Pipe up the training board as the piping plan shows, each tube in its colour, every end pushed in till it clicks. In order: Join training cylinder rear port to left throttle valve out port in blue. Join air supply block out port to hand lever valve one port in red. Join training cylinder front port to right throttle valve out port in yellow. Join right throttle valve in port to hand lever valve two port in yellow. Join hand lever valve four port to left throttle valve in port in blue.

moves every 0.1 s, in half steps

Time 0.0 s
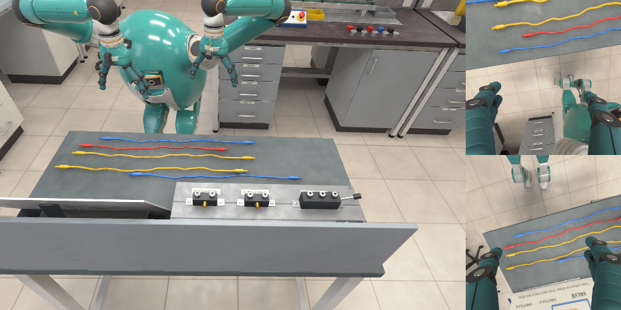C545 R424622441500600499598500481126t500425646i512574647m488574647e357578472 L492622464500600499402500519126t500575645i512426647m488426647e546582513

hold
R500494500e499508494 L500496500
R500482502e501514486 L500484502e511502486
R500468502e503510484 L500468502498500500500e518496475
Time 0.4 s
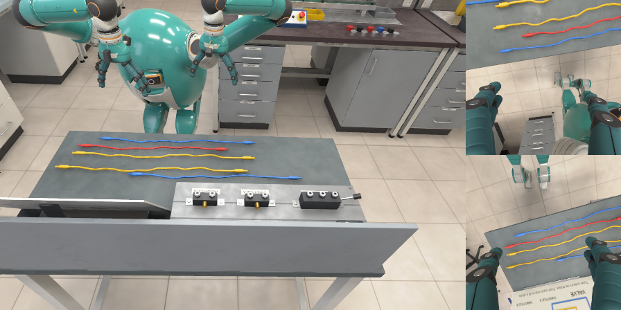C545 R423619442500600499598500481126t500425646i512574647m488574647e357580470 L492619464500600499402500519126t500575645i512426647m488426647e547582512

R502454502498500502500e507498487 L500454500e516484475
R502444502e512488492 L500446502e511476476
R500448502e511480498 L502448502500500500500e509476477
R500456502500500500500e507476504 L500456502e508476481
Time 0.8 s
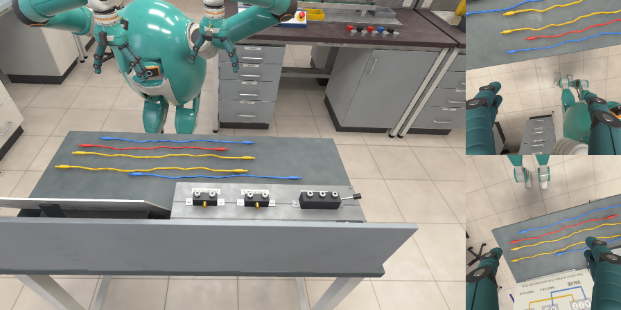C545 R424607442499600498598500481126t500425646i512574647m488574647e359577469 L493607464500600498402500519126t500575645i512426647m488426647e549577507

R502458500498500500500e507474506 L500460502498500500500e507474485
R502460502e508472508 L500460502e505466495
R500460502e508468512 L500460502e500452510
R500464502e510472512 L500464502e496440526
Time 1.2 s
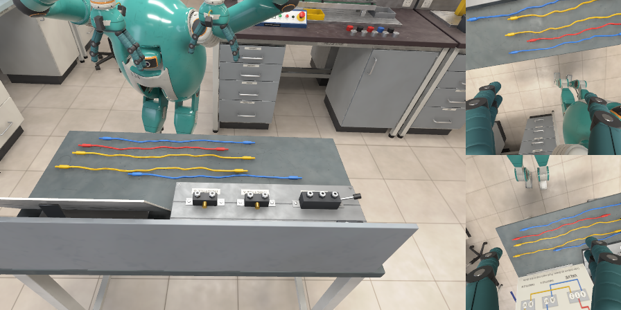C545 R424598442499600497598500481126t500425646i512574647m488574647e361571471 L493598465500600497402500519126t500575645i512426647m488426647e550569506

R500464502e511474515 L502464500e492428537
R500464500e513474517 L500464498e486418544
R498470498e516478520 L500468498e480416543
R499482496502500500500e518486522 L499476496502500500500e475414540
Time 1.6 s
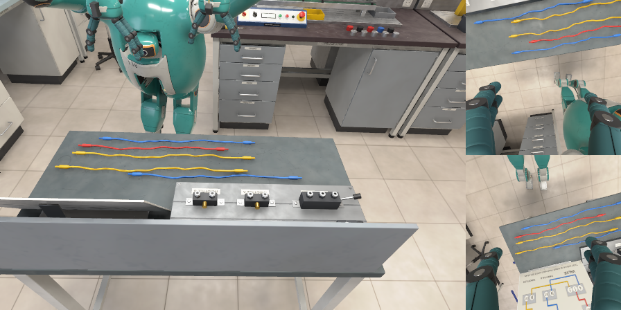C545 R424590442499600497598500481126t500425646i512574647m488574647e364565474 L493590465500600497402500519126t500575645i512426647m488426647e547551515

R499498494504500499500e517498518 L497492493504500501500e476430527
R497510493e509512504 L499504494
L501508496
L500502498500500500500
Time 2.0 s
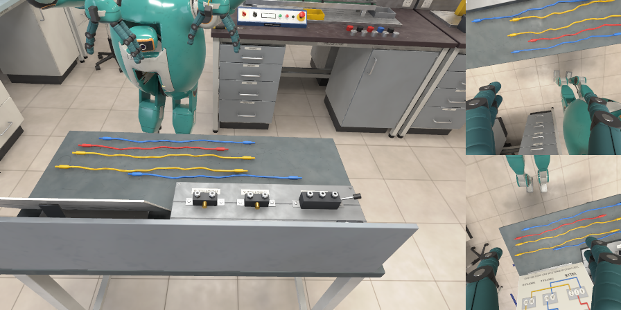C545 R423592441500600500598500481126t500425646i512574647m488574647e366566476 L492591463500600500402500519126t500575645i512426647m488426647e543542518

hold
R502494502
hold
B501502501
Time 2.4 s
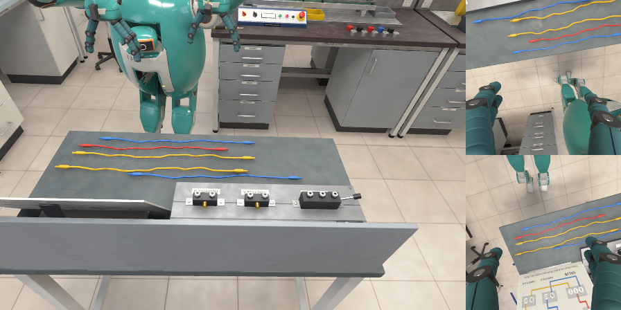C545 R424591441500600499598500481126t500425646i512574647m488574647e366566476 L492591464500600499402500519126t500575645i512426647m488426647e543542518

B502506501
L502500498 B502509502
B503511503
B504514504
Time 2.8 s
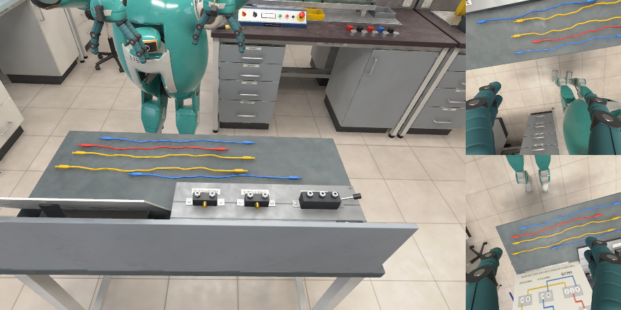C545 R428591439500600499598500482126t500425646i512574647m488574647e369566474 L497591462500600499402500519126t500575645i512426647m488426647e546542517

B505517504
B506520505
B507522506
B507524507
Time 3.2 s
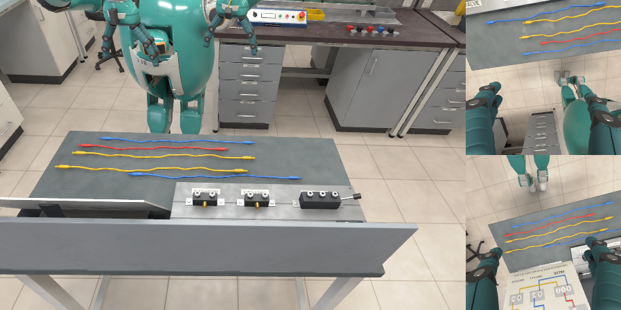C545 R439591435500600499599500484126t500425646i512574647m488574647e379566469 L507591459500600499401500517126t500575645i512426647m488426647e555542515

B508527507
B508529507
B509530508
B509532508
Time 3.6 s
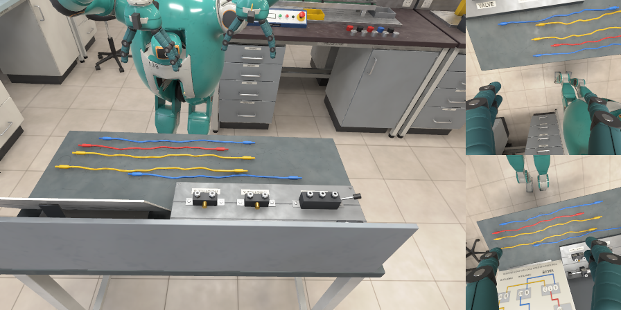C545 R453591429500600499599500486126t500425646i512574647m488574647e392566462 L521591455500600499401500515126t500575645i512426647m488426647e567542512

B510534509
B510535509
B511536509
B511538510
